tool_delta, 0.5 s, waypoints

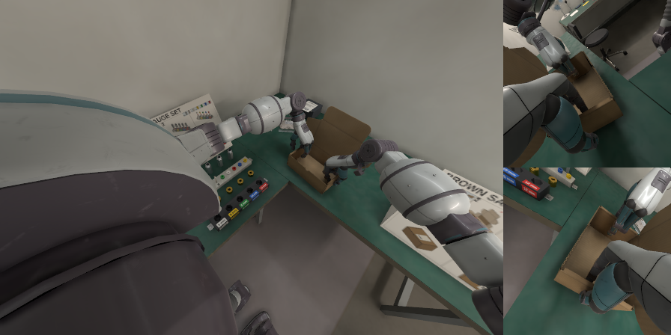R 384 668 431, 14 97 -19, -59 24 77, 2, tips 23 44 152, 24 75 153, 8 58 81. L 248 654 608, -1 100 3, -63 -3 78, 29, tips 21 -24 153, 22 -92 155, 8 -54 92. Base. Camera 1514, 0 80 61, 100 0 0

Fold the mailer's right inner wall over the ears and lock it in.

R502505499506501500502t500499500i500501500m500500501 L502502512499502500500t500500500i500500500m499499506 B500500499
